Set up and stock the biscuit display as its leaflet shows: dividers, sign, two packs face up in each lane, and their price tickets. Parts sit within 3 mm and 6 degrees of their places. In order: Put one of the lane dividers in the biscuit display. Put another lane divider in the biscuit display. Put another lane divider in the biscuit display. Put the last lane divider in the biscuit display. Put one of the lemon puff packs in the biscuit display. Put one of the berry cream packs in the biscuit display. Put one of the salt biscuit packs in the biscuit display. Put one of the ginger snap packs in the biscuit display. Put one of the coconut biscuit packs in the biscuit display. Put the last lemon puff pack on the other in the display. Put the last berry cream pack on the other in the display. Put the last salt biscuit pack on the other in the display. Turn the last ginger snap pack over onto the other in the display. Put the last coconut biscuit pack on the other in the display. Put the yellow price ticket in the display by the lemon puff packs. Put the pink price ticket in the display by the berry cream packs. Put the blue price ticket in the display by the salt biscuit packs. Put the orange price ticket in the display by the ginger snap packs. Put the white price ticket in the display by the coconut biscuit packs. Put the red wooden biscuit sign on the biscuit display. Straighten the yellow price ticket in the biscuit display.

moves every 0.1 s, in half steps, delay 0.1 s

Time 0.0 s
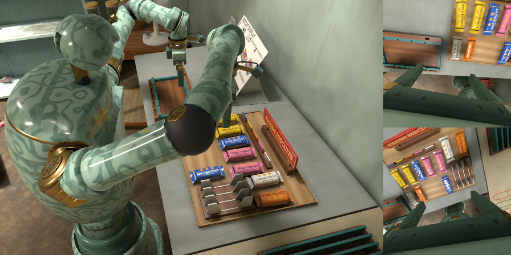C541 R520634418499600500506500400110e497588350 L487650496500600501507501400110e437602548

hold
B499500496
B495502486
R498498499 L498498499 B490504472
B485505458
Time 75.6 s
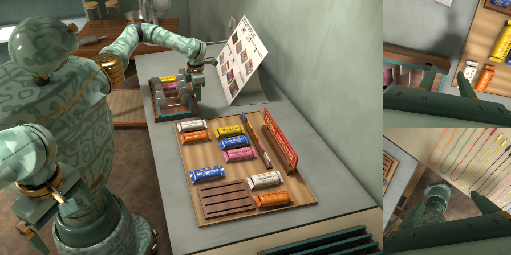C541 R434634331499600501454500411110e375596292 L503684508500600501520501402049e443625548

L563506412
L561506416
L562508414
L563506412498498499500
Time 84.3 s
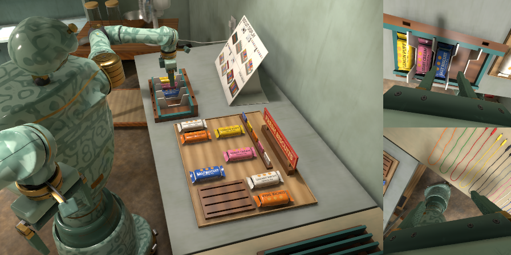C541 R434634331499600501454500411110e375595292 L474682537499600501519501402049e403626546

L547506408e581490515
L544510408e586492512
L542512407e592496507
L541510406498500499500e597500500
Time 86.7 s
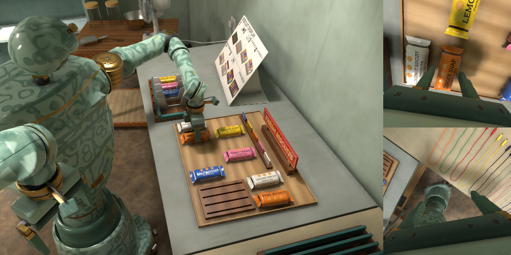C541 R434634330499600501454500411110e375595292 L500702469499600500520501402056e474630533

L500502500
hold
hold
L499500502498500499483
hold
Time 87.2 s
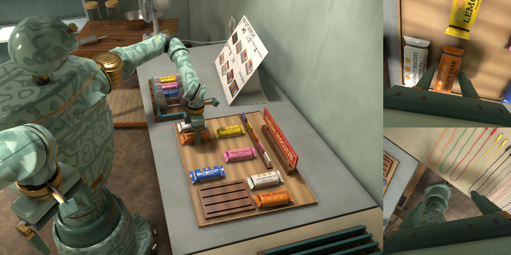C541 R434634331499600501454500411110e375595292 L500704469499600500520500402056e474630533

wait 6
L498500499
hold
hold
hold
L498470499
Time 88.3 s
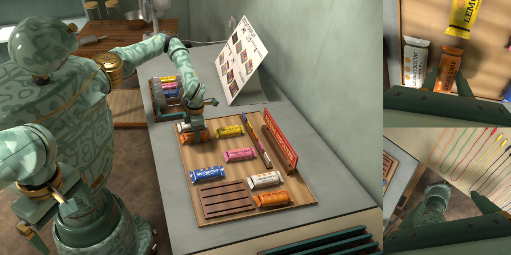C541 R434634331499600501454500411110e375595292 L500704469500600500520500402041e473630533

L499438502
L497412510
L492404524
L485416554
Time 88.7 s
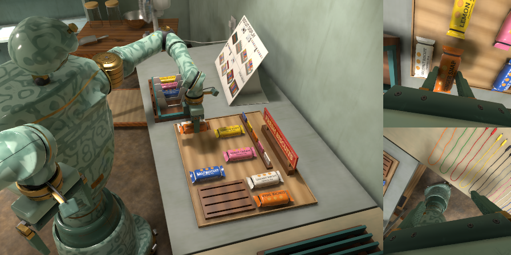C541 R434634330499600501454500411110e375595292 L499689470500600499520499402041e471627535

L479442582502500501500
L473470600e396494549
L468490606e387500541
L464498608e376502535
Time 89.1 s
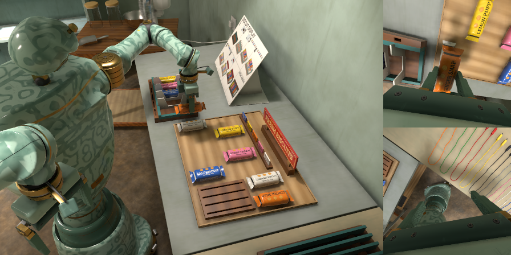C541 R434634331499600501454500411110e375595292 L494679488500600499520499402041e454624545

L458498606503500500500e379502522
L449498604e377508511
L446500599e383512500
L447504595500502500500e389516492
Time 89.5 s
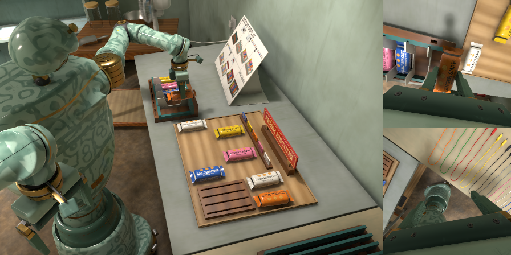C541 R434634331499600501454500411110e375596292 L485679510500600500519500402041e427626550

L448506586e401518486
L457514568e428520483
L472520544e457520488
L487514520
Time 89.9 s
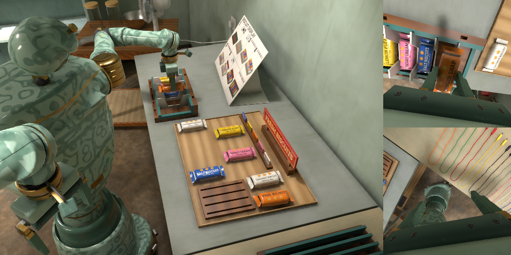C541 R434634331499600501454500411110e375596292 L474681526500600499518499402041e406630547

hold
L499500502
hold
L500500500
L502510501503498500500
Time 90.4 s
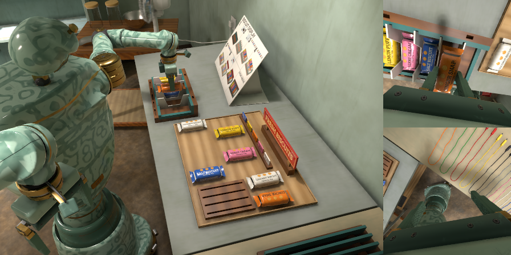C541 R434634331499600501454500411110e375596292 L474683528500600499519499402041e404631546

L502524501
L502538501e500528497
L502550501e495536496
L500552500e496536495
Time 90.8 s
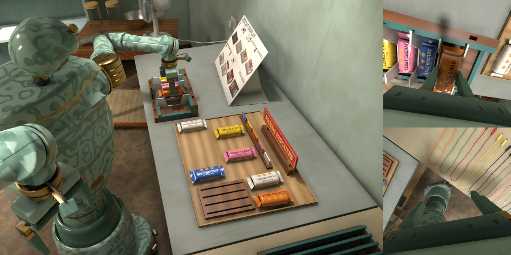C541 R434634331499600501454500411110e375596292 L474689528500600500519500402041e404634546

L498548499e499530494
L498538499e501520496
L500528500e498506499
L499518502e500498500
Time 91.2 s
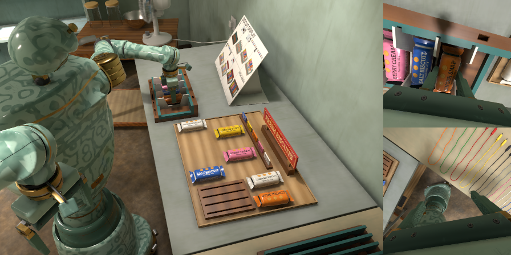C541 R434634331499600501454500411110e375595292 L474699528500600501519501402041e404641545

L499510502e499492502
L500504500e496494502
Le502496501
hold
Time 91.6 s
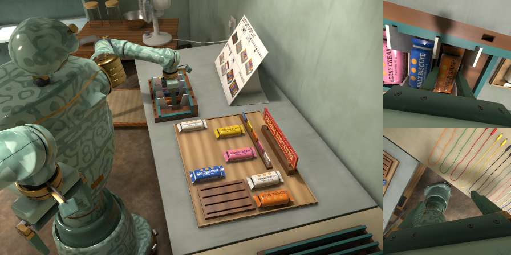C541 R434634330499600501454500411110e375596292 L474701528500600501519501402041e404640545

hold
L499502502500500500508
hold
L500500500
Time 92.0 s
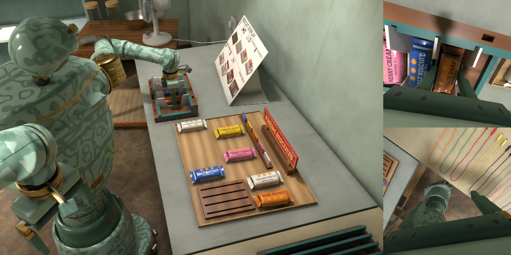C541 R434634330499600501454500411110e375596292 L474702528500600501519501402049e404640545

hold
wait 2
L500494500
L500472500
L498444499e496468505
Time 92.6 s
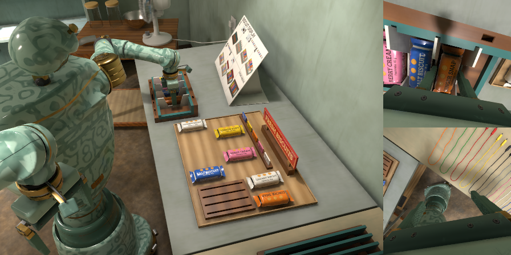C541 R434634331499600501454500411110e375596292 L474701528500600501519501402049e404639545

L502418494e502456507
L510410483e517446510
L531432456e551450516
L550462430e587464517
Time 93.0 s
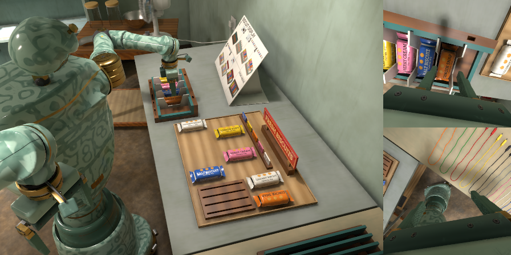C541 R434634331499600501454500411110e375596292 L475685526500600501519501402049e406630547

L561486416e606478515
L562500414e615488506
L562506414e621496495
L563506412498498499500e621500485
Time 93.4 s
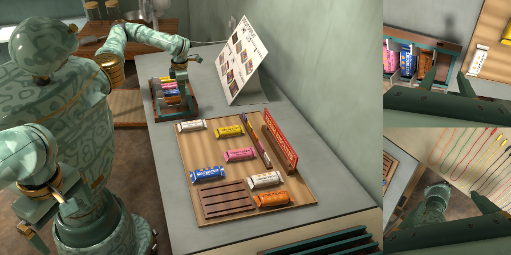C541 R434634331499600501454500411110e375595292 L487681510500600501519501402049e427624550

L561506411e619502474
L564506411e614504468
L563506412
L563506412498500499500
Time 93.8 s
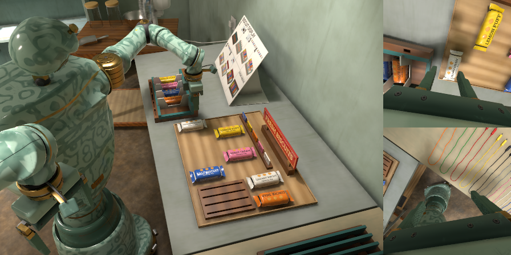C541 R434634331499600501454500411110e375596292 L501682491500600501520501402049e454624545

L563506412
L562506414
L563504412498498499500e583504432
L565504413e577504423
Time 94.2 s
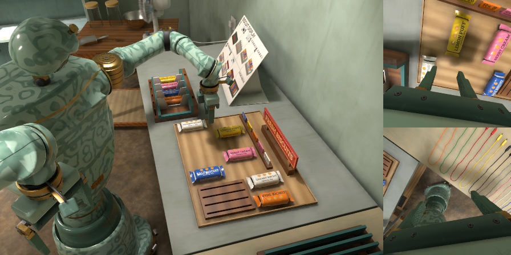C541 R434634331499600501454500411110e375596292 L515684472500600501520501402049e476628532

L566504415e571506418
L563508415
L565504413
L566504412
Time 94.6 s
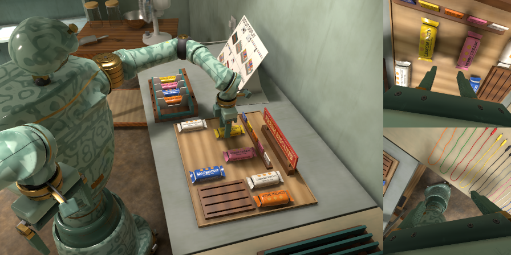C541 R434634331499600501454500411110e375596292 L529685453499600501521501402049e492629514

L566504412
L563506415
L563506415
L563508415500498497500
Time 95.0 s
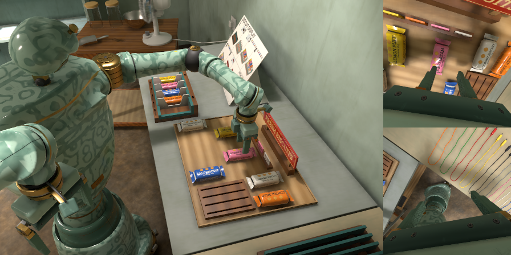C541 R434634330499600501454500411110e375596292 L543687433499600501521501402049e501630492

L563512420
L557518428
L540524450
L526526472
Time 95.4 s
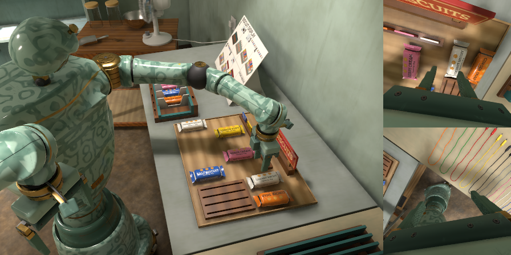C541 R434634330499600501454500411110e375596292 L555690416499600501522501402049e504633466

L514516488
hold
hold
hold
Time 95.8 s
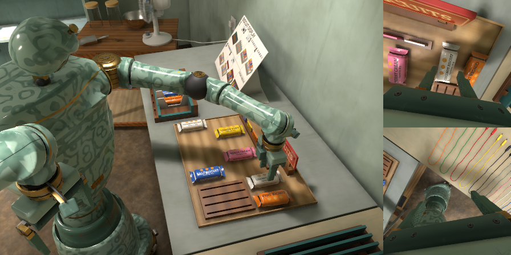C541 R434634330499600501454500411110e375596292 L559694411500600501522501402049e503634457

hold
L500498503
L502496504
hold
hold
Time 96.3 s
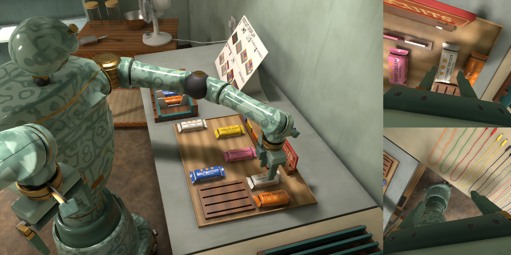C541 R434634330499600501454500411110e375596292 L559693412500600501522501402049e503634457

hold
L499516502500500500507
L498532503
L498538503501502498500
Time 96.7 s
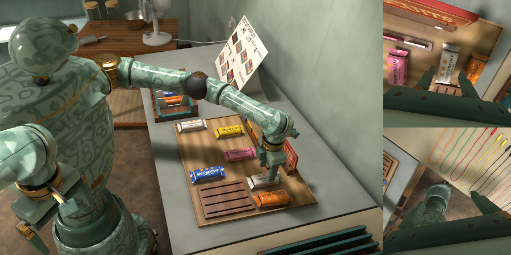C541 R434634330499600501454500411110e375596292 L559696412500600501522501402056e503635457

L499536502
L500528500500500500500
L500518500
L500508500
